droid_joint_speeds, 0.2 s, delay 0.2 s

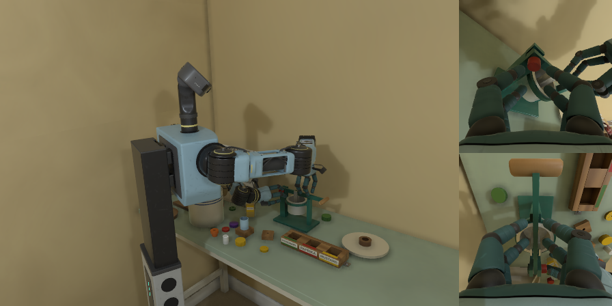R joints 85 9 -91 60 -94 86 30, 560 -34 175, 0 -1 -100, -93 -36 0, 22, tips 18 -19 131, 19 19 131, -19 19 131, -19 -19 131. L joints 57 23 -108 112 -23 -100 -116, 476 50 143, 96 10 -25, 25 -66 71, 30, tips 18 23 131, 19 -23 131, -19 -22 131, -19 22 131. Torso joints 803. Base. Camera -322 -1136 778, 41 87 -29, 90 -44 -5

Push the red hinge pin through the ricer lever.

[0.18, -0.03, 0.10, -0.05, 0.10, 0.20, -0.02, 0.80, 0.000, 0.000, 0.000, 0.000, 0.000, 0.000, 0.000, 0.000, 0.000, 0.000, 0.000, 0.000, -0.04, -0.10, -0.01, 0.19, -0.04, -0.28, -0.11, 0.73, 0.000, 0.000, 0.000, 0.000, 0.000, 0.000, 0.000, 0.000, 0.000, 0.000, 0.000, 0.000, 0.000, 0.000, 0.000, 0.00]
